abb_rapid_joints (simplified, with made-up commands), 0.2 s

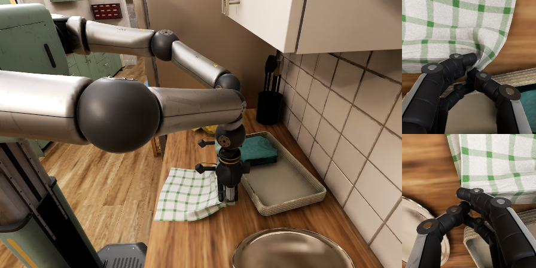R joints 86 12 -109 68 -70 3 58, 600 -78 990, 0 0 -100, 1 100 0, 0, tips 0 -7 144, 23 -7 143, 0 8 149, -23 -5 144. L joints 83 8 -105 59 -73 2 48, 608 61 982, -1 0 -100, 8 100 0, 0, tips 0 6 144, 23 1 144, 0 -11 148, -23 6 143. Torso joints 916. Base. Camera 524 -529 1524, 0 84 -55, 100 -3 -4
T_ROB_R: MoveAbsJ [86.0,11.9,-108.9,67.8,-69.8,3.4,58.0], v10, fine, tool0;
T_ROB_R: g_MoveTo 0.0;
T_ROB_R: Set_thumb [0.0,-6.7,143.9];
T_ROB_R: Set_index [23.0,-6.9,143.2];
T_ROB_R: Set_middle [0.0,8.4,149.3];
T_ROB_R: Set_ring [-23.0,-5.3,143.7];
T_ROB_L: MoveAbsJ [82.7,7.8,-105.0,59.5,-72.8,1.9,48.3], v10, fine, tool0;
T_ROB_L: g_MoveTo 0.0;
T_ROB_L: Set_thumb [0.0,6.2,144.0];
T_ROB_L: Set_index [23.0,1.2,144.2];
T_ROB_L: Set_middle [0.0,-11.2,147.9];
T_ROB_L: Set_ring [-23.0,5.7,142.6];
Set_torso [916.5];
Set_base [0.0,0.0,0.0];

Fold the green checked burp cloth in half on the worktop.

T_ROB_R: MoveAbsJ [87.1,11.5,-108.5,67.4,-70.8,4.3,58.0], v80, fine, tool0;
T_ROB_R: Set_thumb [0.0,3.2,138.9];
T_ROB_R: Set_index [23.0,-6.3,144.0];
T_ROB_R: Set_middle [0.0,-7.4,142.9];
T_ROB_R: Set_ring [-23.0,-6.0,143.2];
T_ROB_L: MoveAbsJ [84.8,8.7,-106.3,61.7,-72.7,3.7,50.8], v80, fine, tool0;
T_ROB_L: Set_thumb [0.0,-6.9,136.9];
T_ROB_L: Set_index [23.0,4.0,142.7];
T_ROB_L: Set_middle [0.0,3.0,142.3];
T_ROB_L: Set_ring [-23.0,5.8,142.7];
